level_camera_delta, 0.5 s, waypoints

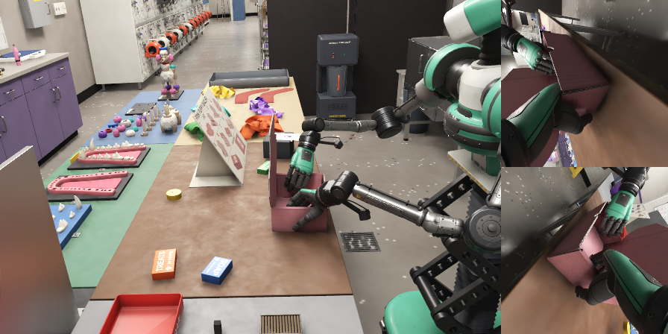R 120 652 1286, -38 93 4, -6 2 -100, 27, tips 15 27 124, 21 71 125, 4 68 126, -12 64 121, -27 66 109. L 95 652 1066, -69 72 -3, -8 -12 -99, 3, tips 17 -38 123, 20 -56 124, 4 -56 124, -12 -55 120, -27 -56 108. Base. Camera 1476, -2 40 92, 100 5 0

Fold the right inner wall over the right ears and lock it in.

R499500504493500501476t502521493i500488497m500493497r500500500l500499500 L500504500501500500497t502470484i500514494m501508496r501504498l500500500 B500500500
